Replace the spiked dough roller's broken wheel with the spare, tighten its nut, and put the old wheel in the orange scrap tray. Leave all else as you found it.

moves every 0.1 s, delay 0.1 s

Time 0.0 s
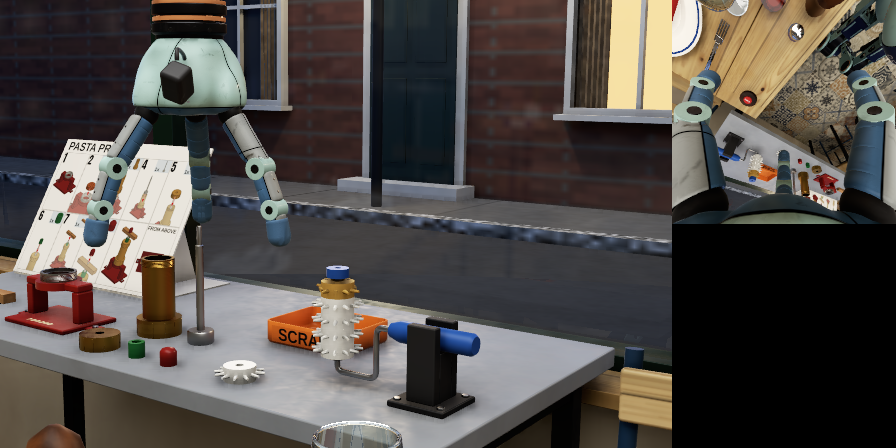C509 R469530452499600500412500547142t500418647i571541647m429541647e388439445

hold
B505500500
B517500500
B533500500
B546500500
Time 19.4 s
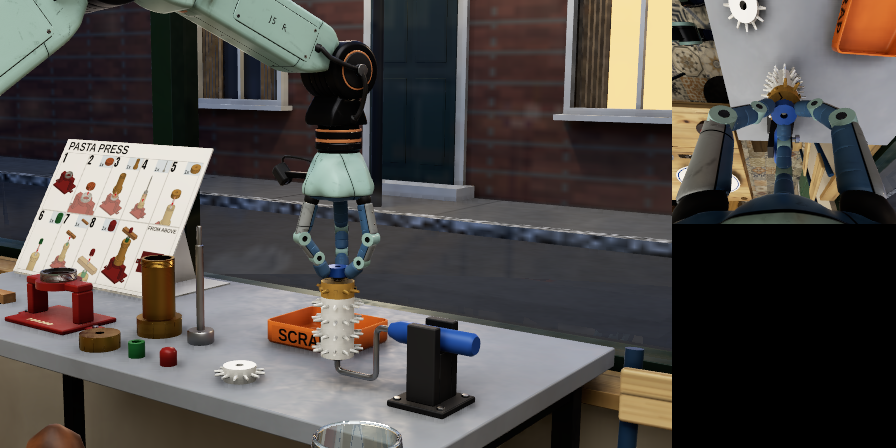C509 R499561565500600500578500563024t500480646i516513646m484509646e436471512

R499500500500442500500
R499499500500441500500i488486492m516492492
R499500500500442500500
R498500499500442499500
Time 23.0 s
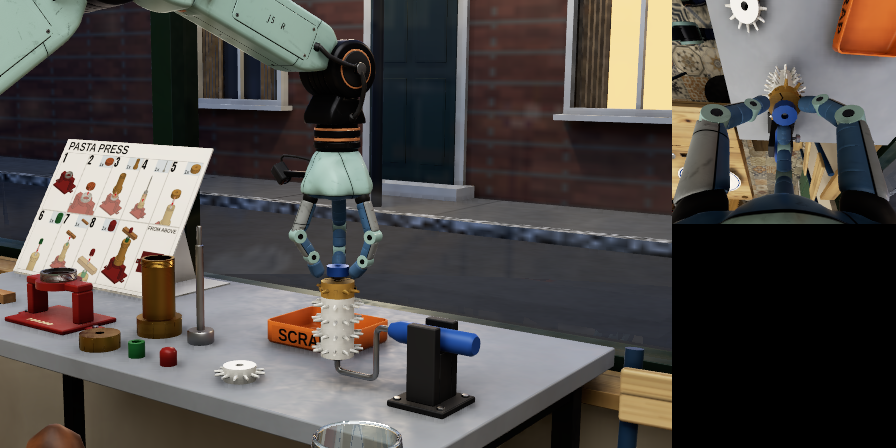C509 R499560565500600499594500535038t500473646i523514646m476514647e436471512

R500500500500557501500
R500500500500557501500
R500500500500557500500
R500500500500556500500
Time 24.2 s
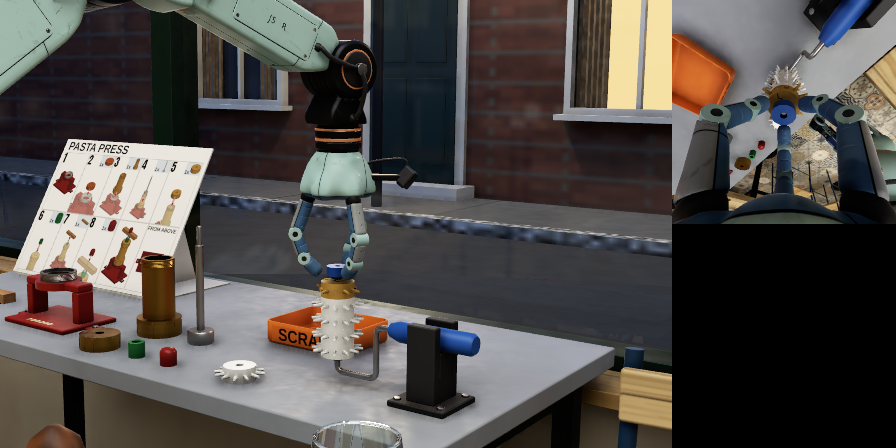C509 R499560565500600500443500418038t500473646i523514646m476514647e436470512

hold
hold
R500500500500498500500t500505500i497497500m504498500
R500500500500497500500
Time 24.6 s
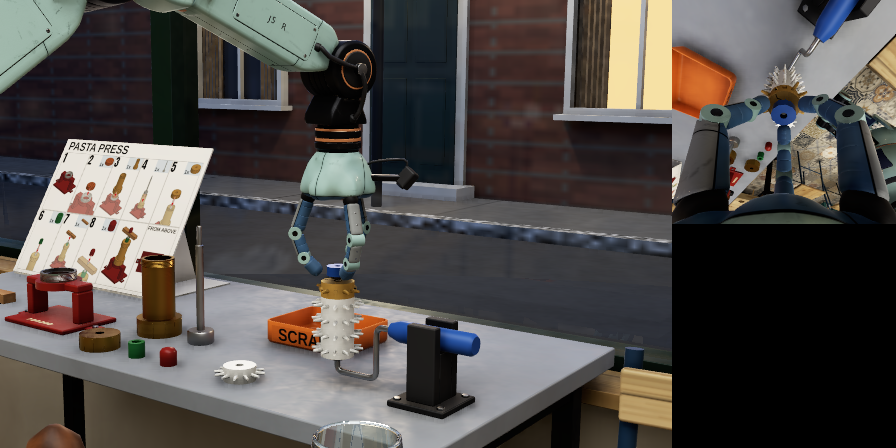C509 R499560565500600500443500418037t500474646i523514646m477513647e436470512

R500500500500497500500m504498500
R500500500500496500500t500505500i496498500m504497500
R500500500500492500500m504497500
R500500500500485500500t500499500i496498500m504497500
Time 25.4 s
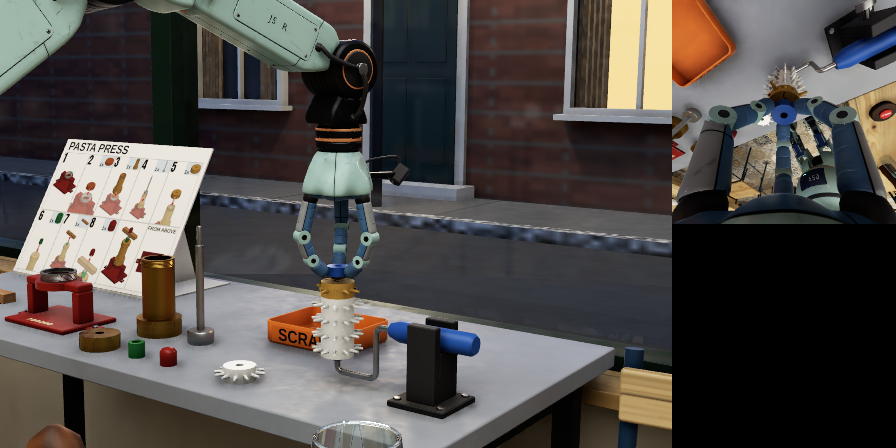C509 R499560565500600500511500401024t500480646i518511646m483509646e436471512

R500500500500442499500t500513494
R500500500500442500500
R500500500499442500500
R500500500499443499500
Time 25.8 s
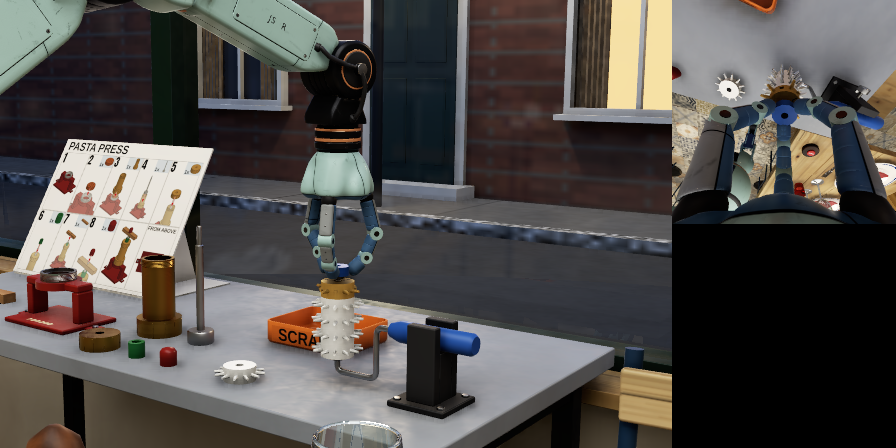C509 R499560565500600500583500444023t500481646i517511646m483509646e436471512

R500500500500443500500
R500500500500442500500
R500500501500442500500
R500500501500442500500
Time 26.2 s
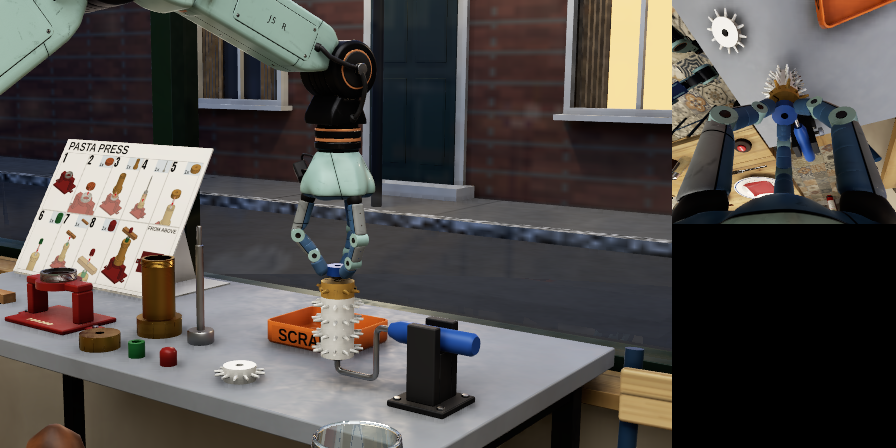C509 R499560565500600500599500516023t500481646i517511646m483509646e436471512

R500500501500442500500i486488492m516493492
R500500501500443499500
R499500500500442499500
R499500500500442500500
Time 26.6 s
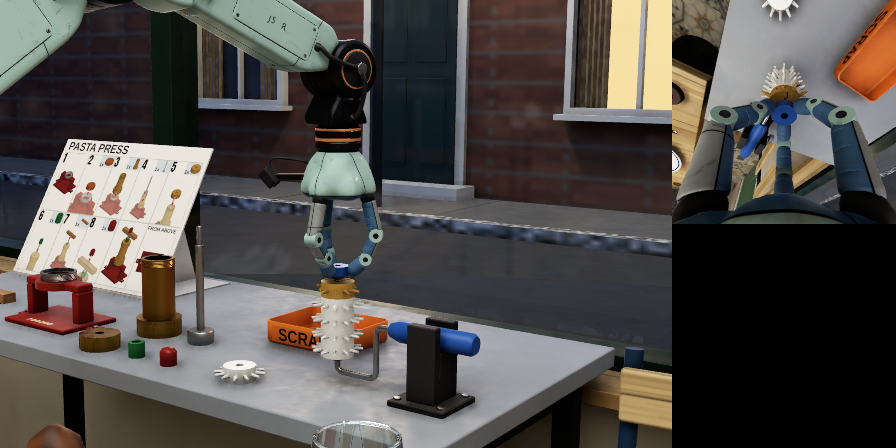C509 R499560565500600500551500586023t500480646i518510646m483510646e436471512

R499500501499443500500
R499500501499443499500
R499500500500443499500
R499499500500443500500
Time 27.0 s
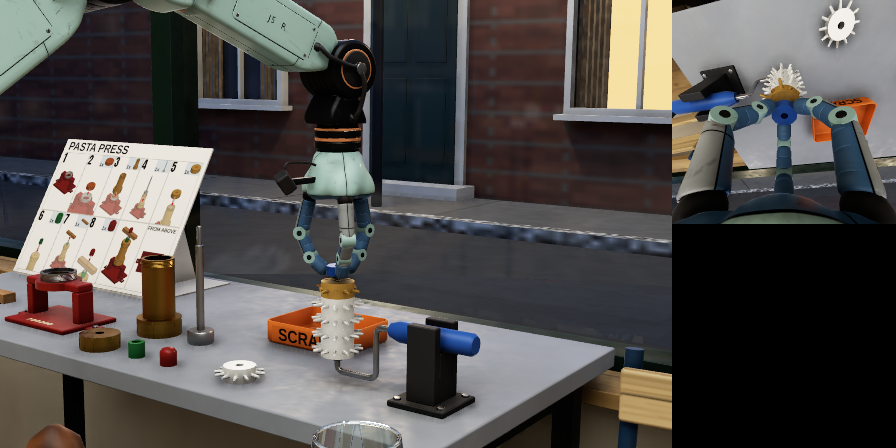C509 R499560565501600500458500591023t500480646i518510646m483510646e436470512

R499499500500442500500
R499499500500442500500
R499498500500443499500
R499498500500443499500
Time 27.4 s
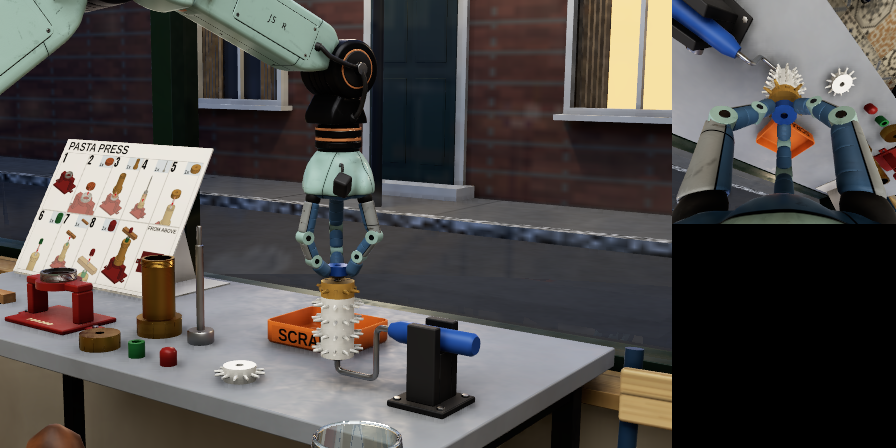C509 R499560565500600501404500527023t500480646i518510646m483510646e436470512

R499498499499442499500
R500498499499446499500
R500498499500466500500
R500498499500488500500
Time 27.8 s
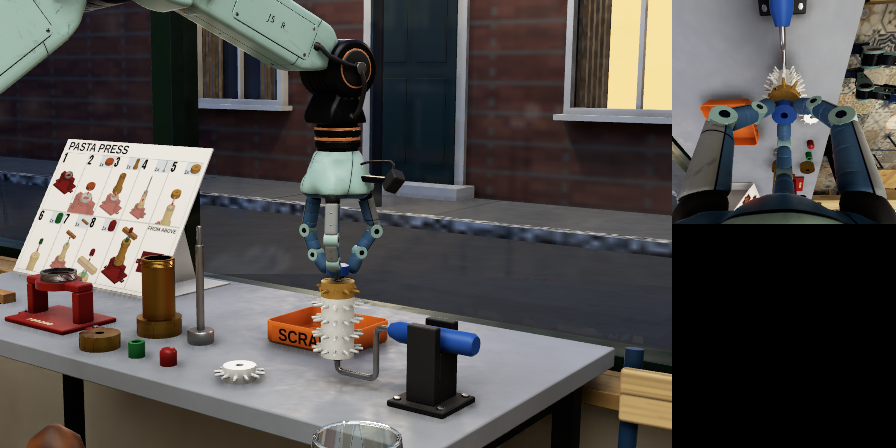C509 R499560565500600500410500456023t500480646i518510646m483510646e436470512

hold
R500498500500500500500
hold
R500498499t500510496i489491493m512494494
R500499499500502500500t500503499i496497498m504498498
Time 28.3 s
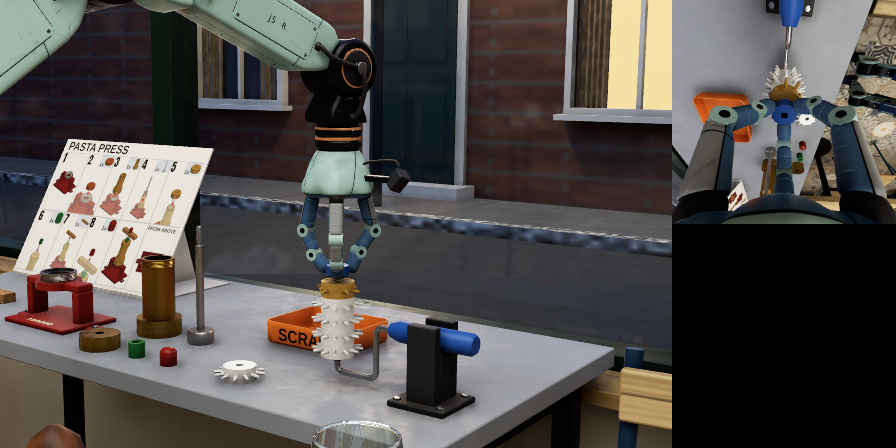C509 R499560565500600500411500454024t500480646i518510646m483510646e436471512

R500499499500506500500t500499500i501501500m499500500
R500500499500514500500t500497500i503502500m497502500
R500501500500524500500t500495500i504503500m496502500
R500501500500537500500t500495500i504503500m495503500
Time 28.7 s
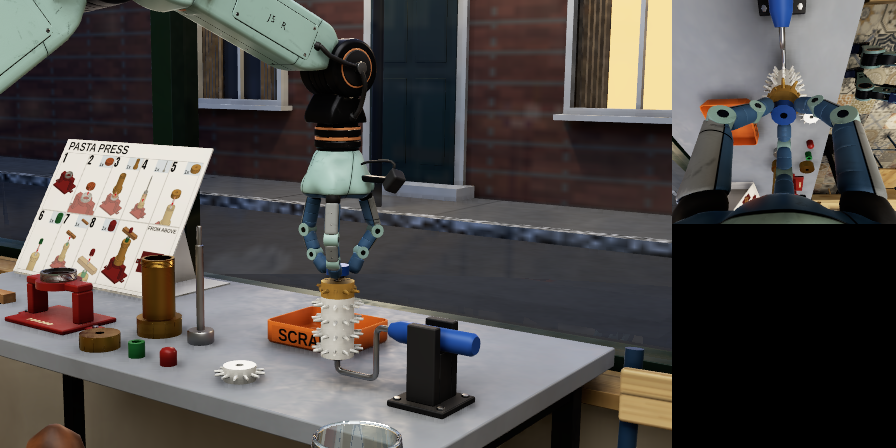C509 R499560565500600500405500469029t500477647i520511646m481511646e436470512

R500501500501547500500
R500500500501550500500
R500500500500551501500
R500500500500551501500
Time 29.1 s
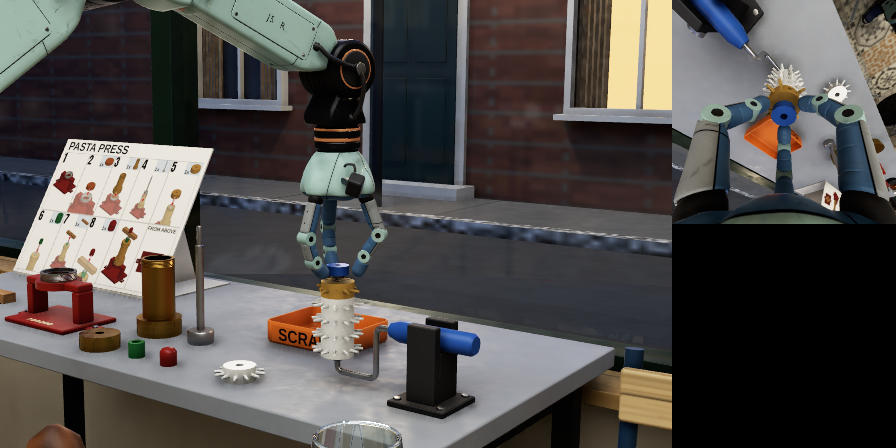C509 R499560565500600500411500546038t500473647i523513646m477514647e436470512

R500500500500551501500
R499500500500551500500
R500500500500551500500
R500500500500551501500
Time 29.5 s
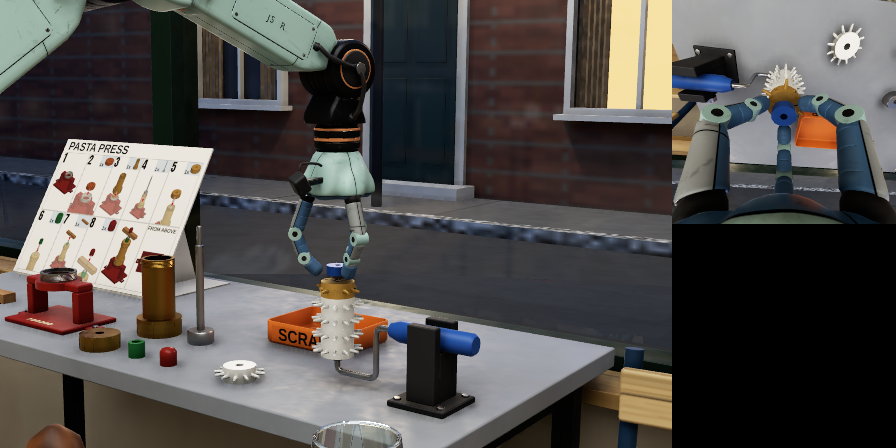C509 R499560565501600500460500592038t500473647i523514646m477514647e436470512

R500500500500552501500
R500500500500552500500
R500500500500552500500
R500500500501551500500
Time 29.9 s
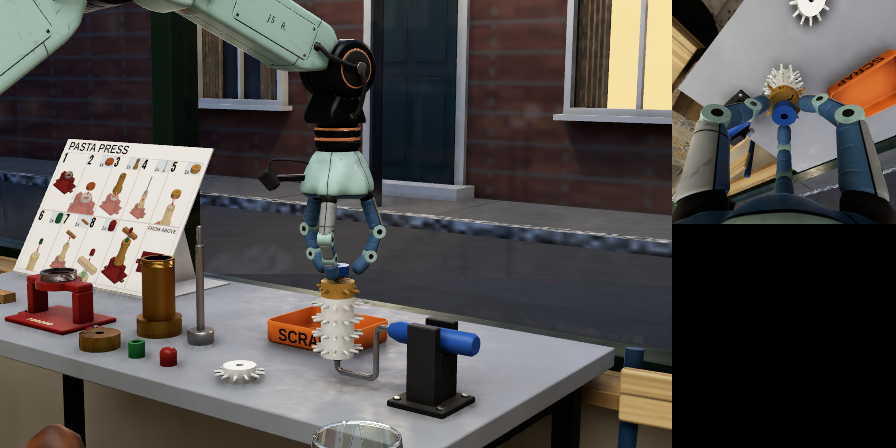C509 R499560565500600499545501589038t500473647i523514646m477514647e436471512

R500500500501547500500
R500500500500530500500
hold
hold
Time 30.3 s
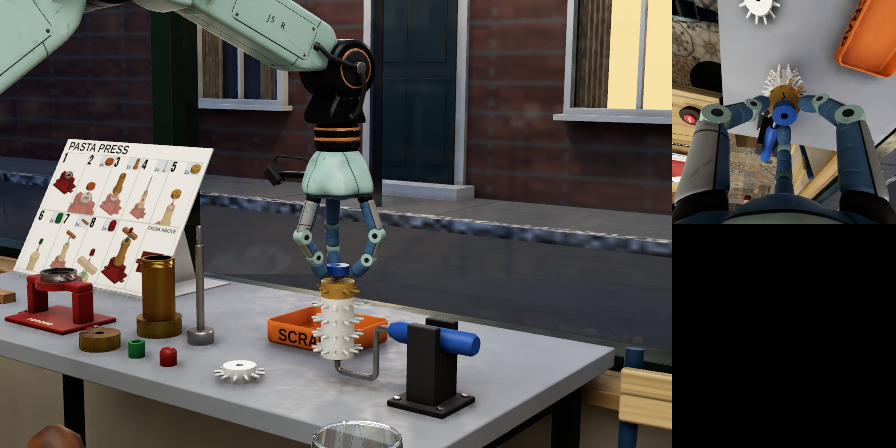C509 R499560565500600499580500560038t500473647i523514646m477514647e436471512

hold
R500500500500499500500t500505500i496498500m504497500
R500500500500497500500
R500500500500496500500t500505500i496498500m504497500
R500500500500496500500t500505500i496498500m504497500
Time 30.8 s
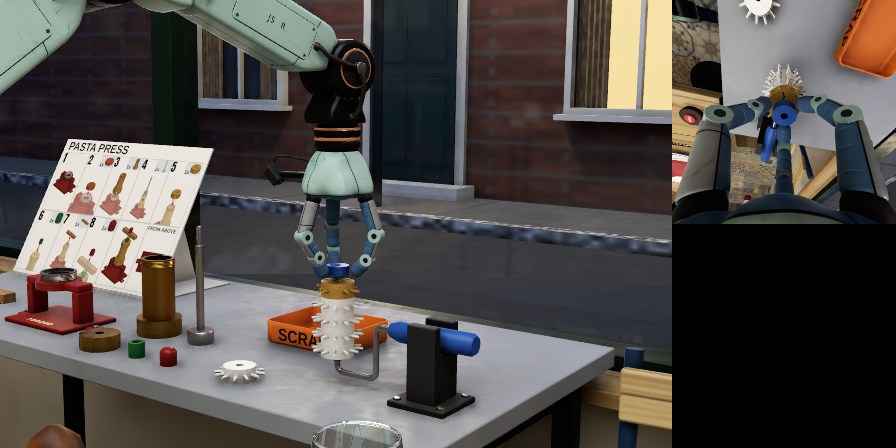C509 R499560565500600499578500562032t500477647i521512646m479512647e436471512

R500500500500492500500t500505500i496498500m504498500
R500500500500486500500t500500499i499499500m501500500
R500500500500470500500t500505498i495496498m507497497
R500500500500455500500t500510495i489492494m513493493
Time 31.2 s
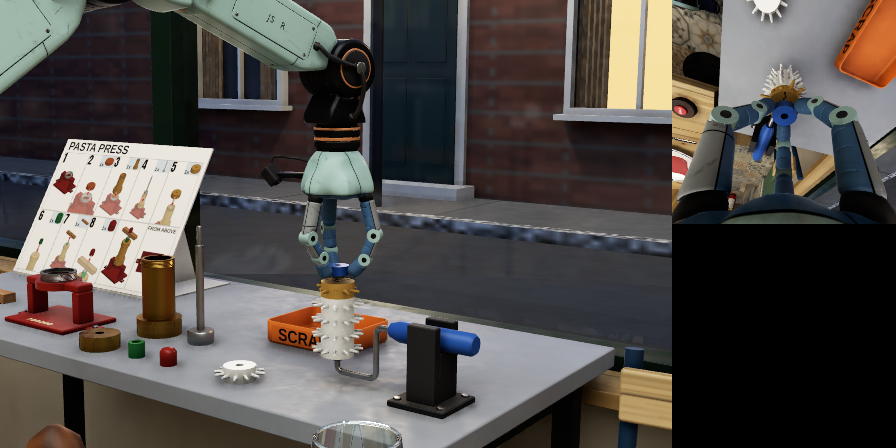C509 R499560565500600500566500575027t500479647i519512647m481511647e436470512

R500500500500448500500t500514494i484490491m518491490
R500500501500447500500m517492491
R500500500500447499500t500512495m516492492
R500500500500447499500i486491492
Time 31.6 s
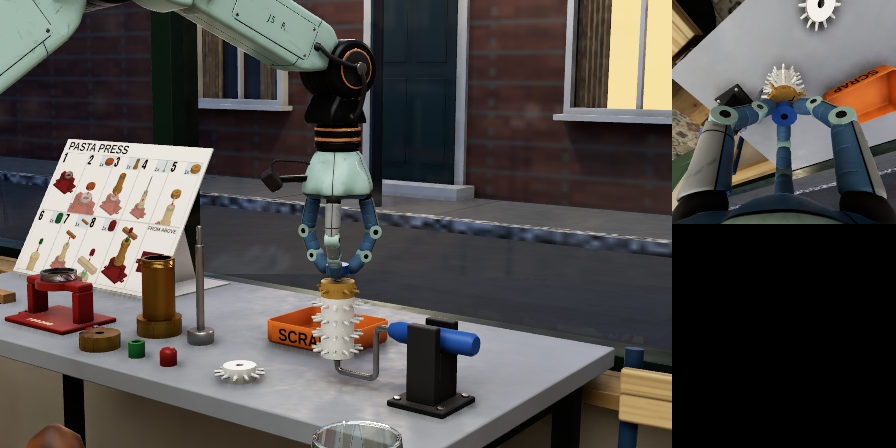C509 R499560565500600500493500600023t500481646i517510646m483510646e436470512

R500499500499448500500
R500499500499447500500
R500499500500447499500
R499499500500447499500
